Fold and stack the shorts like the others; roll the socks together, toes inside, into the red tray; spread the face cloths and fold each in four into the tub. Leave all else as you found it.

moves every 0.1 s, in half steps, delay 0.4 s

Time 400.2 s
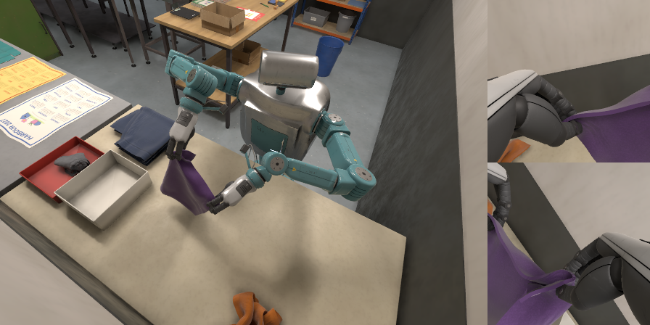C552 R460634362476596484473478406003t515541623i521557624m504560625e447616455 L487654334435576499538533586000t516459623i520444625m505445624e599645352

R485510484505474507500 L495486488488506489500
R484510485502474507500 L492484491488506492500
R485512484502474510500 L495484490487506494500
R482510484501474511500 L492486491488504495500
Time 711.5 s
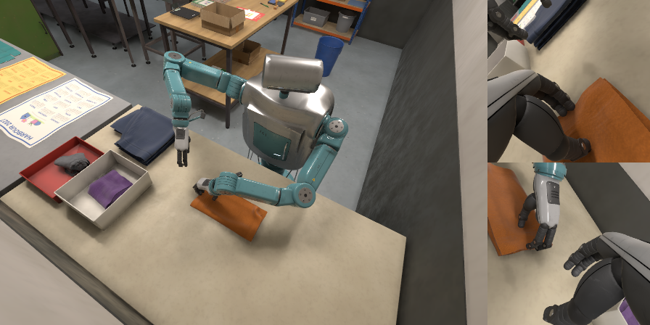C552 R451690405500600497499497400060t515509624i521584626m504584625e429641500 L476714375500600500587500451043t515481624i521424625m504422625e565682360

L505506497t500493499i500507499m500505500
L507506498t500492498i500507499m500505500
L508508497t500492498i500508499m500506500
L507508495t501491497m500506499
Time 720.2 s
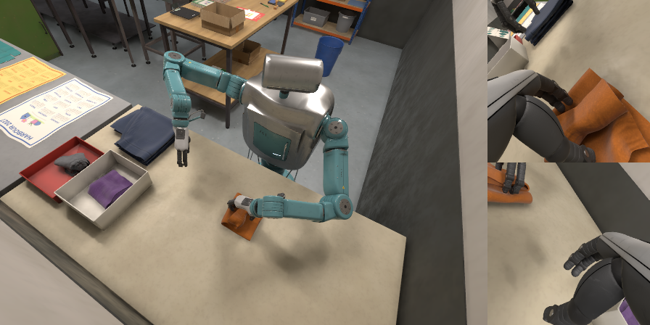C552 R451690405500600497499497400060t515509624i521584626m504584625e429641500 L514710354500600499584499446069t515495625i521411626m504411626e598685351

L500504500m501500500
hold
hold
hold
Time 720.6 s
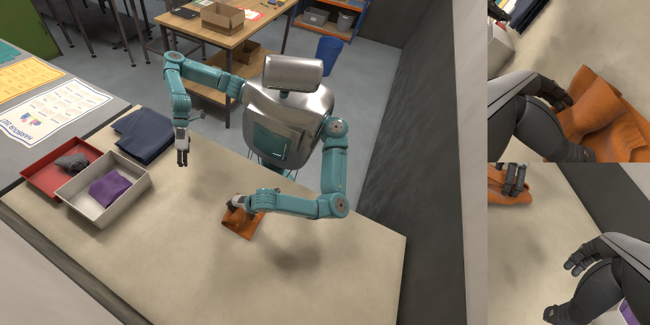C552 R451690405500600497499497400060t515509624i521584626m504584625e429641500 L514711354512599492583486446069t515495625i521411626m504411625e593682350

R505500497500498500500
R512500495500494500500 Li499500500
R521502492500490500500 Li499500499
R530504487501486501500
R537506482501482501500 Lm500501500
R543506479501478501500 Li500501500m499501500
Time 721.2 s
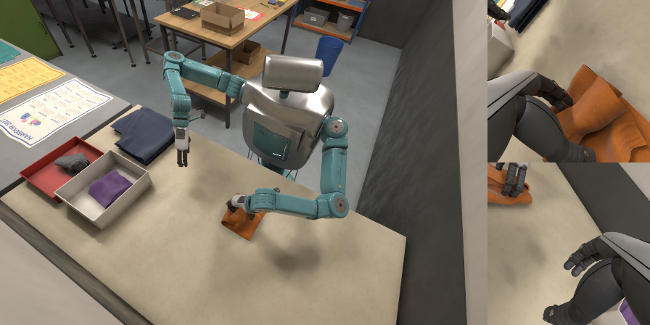C552 R452690405500600497499497400060t515509624i521584626m504584625e429641500 L514711354512599492583486446070t515495625i521411626m505410625e593682350

R544506480501478499500
R544506480501478499500
R544508478501480501500e503484457
R544508478501480501500e506482454
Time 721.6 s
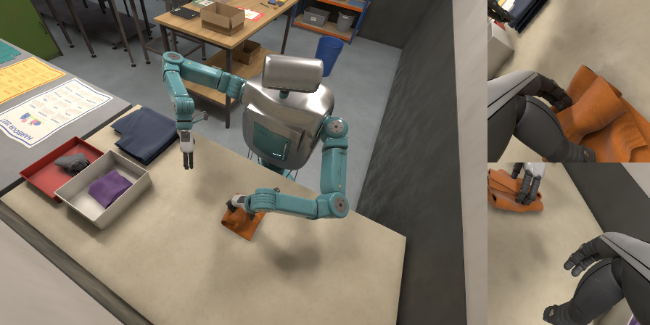C552 R459691402500600498511498401060t515509624i521584626m504584625e429639493 L514711354512599492583486446070t515495625i521410625m505411625e593682350

R544508478501480499500 Li500500501
R541510478501478499500
R542510476501476501500
R542510476501476501500
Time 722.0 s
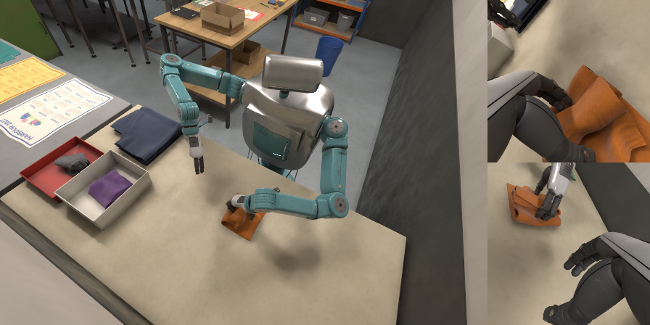C552 R467692398500600499525499403060t515509624i521584626m504584625e429637487 L514711354512599492583486446069t515495625i521411625m504411625e593682350

R542510476501476501500 Li501500500
R541510475501476501500
R542510476501476501500 Lm501500500
R542512476501478501500e514502451
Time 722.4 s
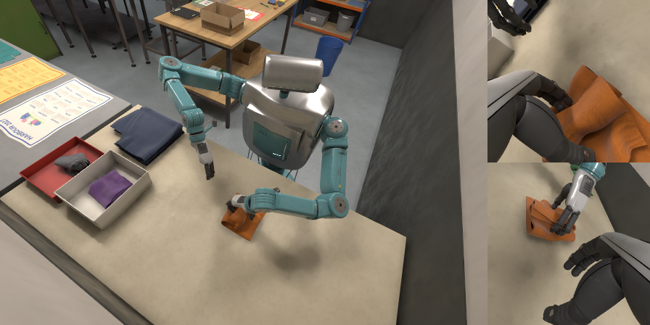C552 R476694393500600500540500408060t515509624i521584626m504584625e430636477 L514711354512599492583486446069t515495625i521411626m504411625e593682350

R541512475501478501500e517500451
R541512475501476501500e517502454
R542512476501474501500
R540516476501472501500
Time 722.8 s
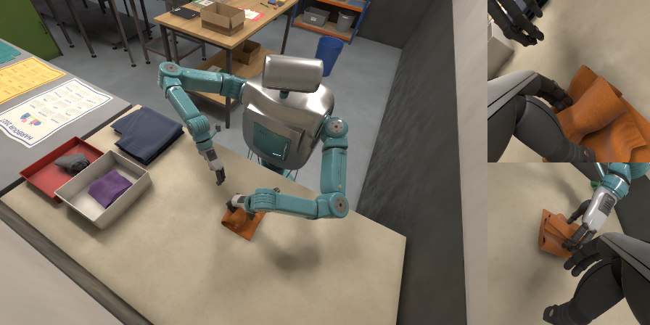C552 R487696388498600502558502418060t515509624i521584626m504584625e433636463 L514711354512599492583486446069t515495625i521411626m504411625e593682350

R531518480501470501500
R525520484501470501500 Lm499500501
R518530489501482501500
R514542491500494500500 Li500501499m499500500
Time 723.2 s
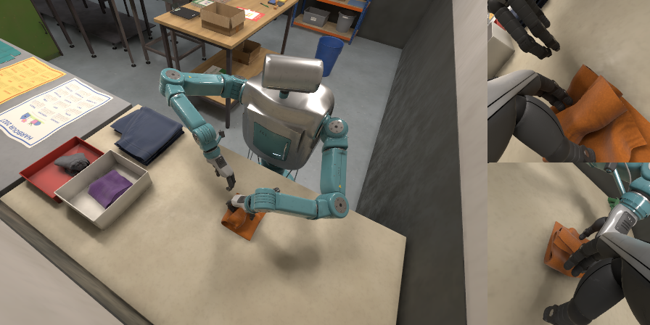C552 R495699383497600502572504430060t515509624i521584626m504584625e437638452 L514711354512599492583486446069t515495625i521411626m505411625e593682350

R508544494
R505538497
R501526499e502506494
R500516500
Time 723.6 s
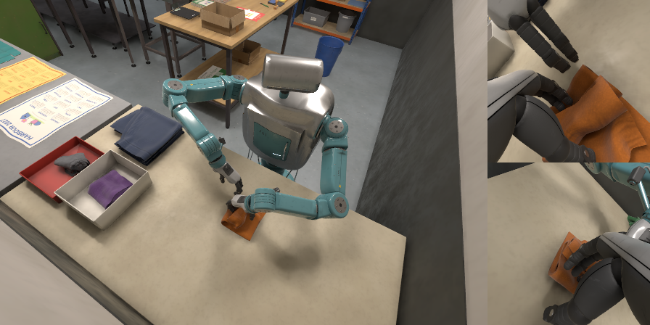C552 R500703380495600503582506443060t515509624i521584626m504584625e440642447 L514711354512599492583486446069t515495625i521411626m504411626e593682350

R500508500 Li499500501
hold
hold
Lm500500501
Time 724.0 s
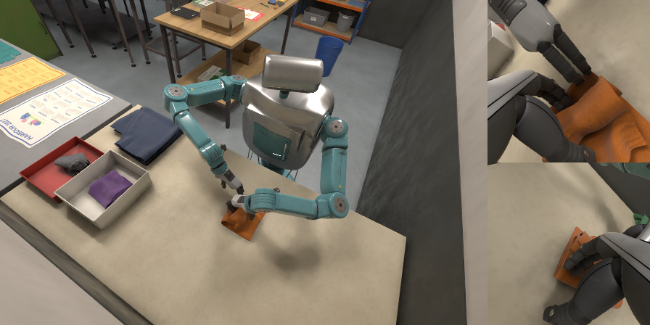C552 R501711379496600503582505443060t515509624i521584626m504584625e440646445 L514711354512599492583486446069t515495625i521411625m504411625e593682350

hold
R500504500
R500506500
L501502499499500499500
L501500499497500497500
L505498494497500495500i501500500
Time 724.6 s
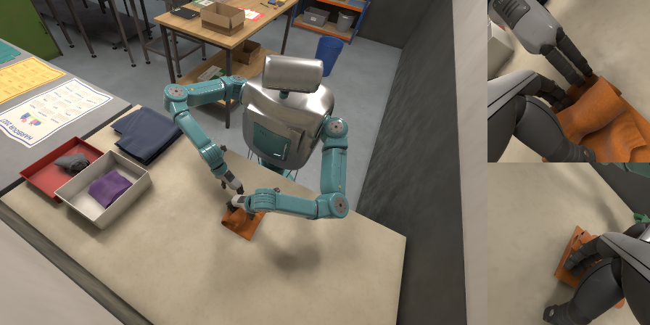C552 R501712379496600502582505443060t515509624i521584626m504584625e440646445 L514711354512599493583486446069t515495625i521411626m504411625e593682350

L511498491497498495500m501501500
L515498489
L519500488
L520502486
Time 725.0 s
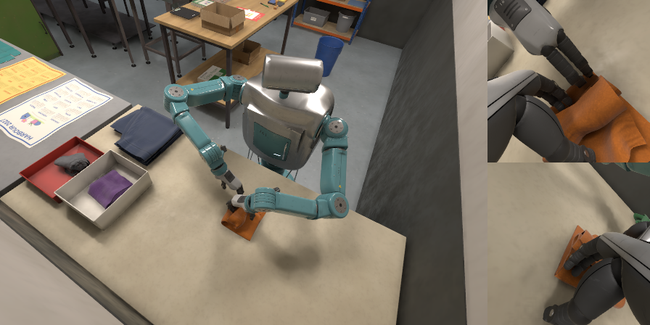C552 R501712379496600502582505443060t515509624i521584626m504584625e440646445 L514711354512599492583485446070t515495625i521411626m504410626e593682350

Rm501500500 L520502486i499501500
L519502488i499502500m499501499
Ri500499499 L519500488
L520498486
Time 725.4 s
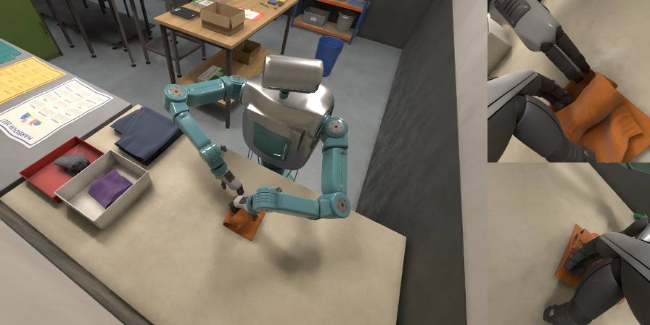C552 R501713379496600502582505443060t515509624i521584626m504585625e440647445 L517710352514598490583483447070t515495625i522410626m505410626e596681349

Rm500499500 L520496486
L519496488m500501500
L518494489
Ri500500501 L518492489
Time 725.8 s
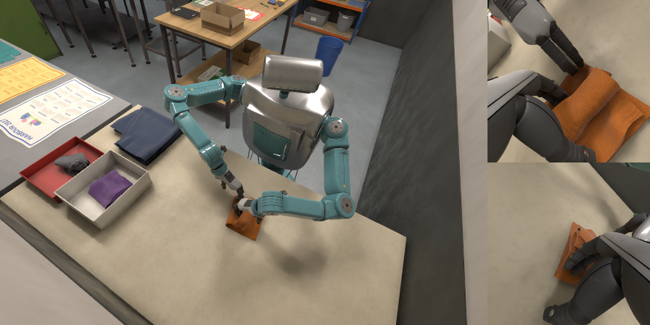C552 R501713379496600502582505443060t515509624i521584625m505585625e440647445 L521710349514599490583483447070t515495625i521410625m504410625e598681349

Rm500499500 L518492489i501500500m500500501
L516492488i500499500e515488498
L519494488m500499500
L519496488
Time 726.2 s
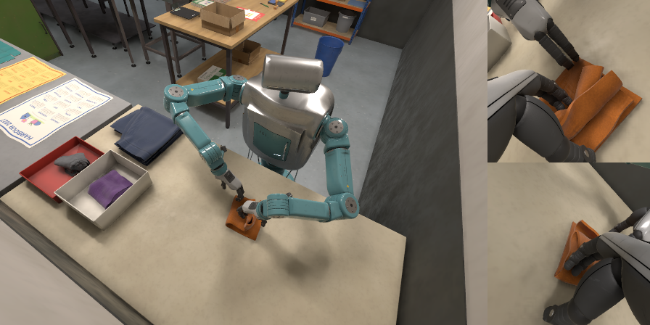C552 R501713379496600502582505443060t515509624i521584625m504585625e440647445 L525709347515598490583483447069t515495625i521411625m504411625e602680349

L518498489
Rm499499501 L516498488
L515500489
L511500494
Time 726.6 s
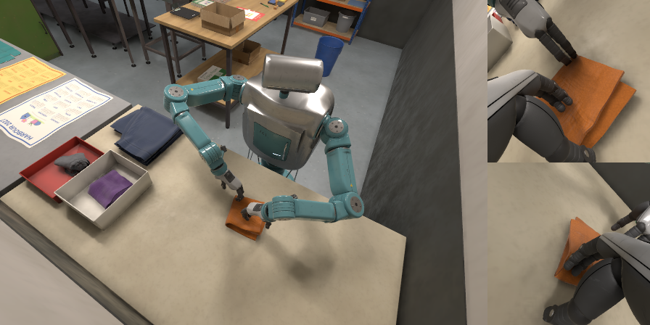C552 R501712379496600502582505443060t515509624i521584625m504585625e440646445 L529707344514598490583483447069t515495625i521411626m504411626e605678348

Rm500498500 L507500495
hold
Ri500501500
hold
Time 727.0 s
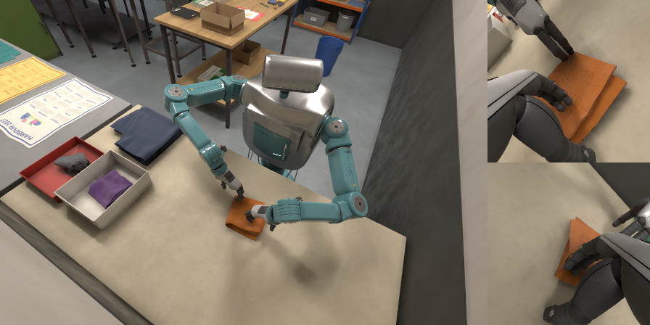C552 R501713379496600502582505443060t515509624i521584625m504585625e440646445 L532707342514598490583483447069t515495625i521411626m504411625e608678348

Rm500499500
hold
hold
hold
Rm501499500 L499500501
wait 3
R499500501m500499500 L500496500501498501500t500501500
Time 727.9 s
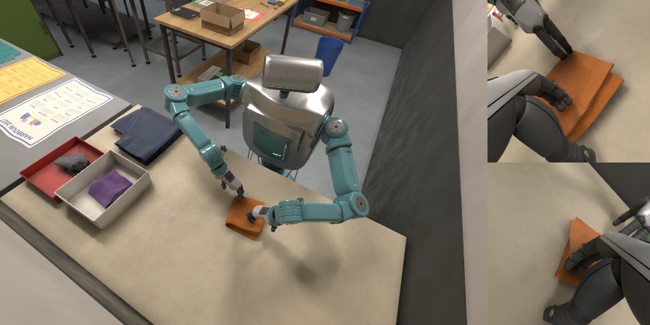C552 R501713379496600502582505443060t515509624i521584625m504584625e440646445 L533707341515598490583482447069t515495625i521411626m504411625e609678348

R499494501 L500490500503494503500t500502500i500498500m500498500
R497484500501502499500 L499480501503486505500
R496474502501506499500 L496472502505478510500t501503500i500497500m500497500
R495468503499508499500 L495474503505472510500
R493466505499510499500m500501500 L495482506505470510500t500503500i500497500m500497500
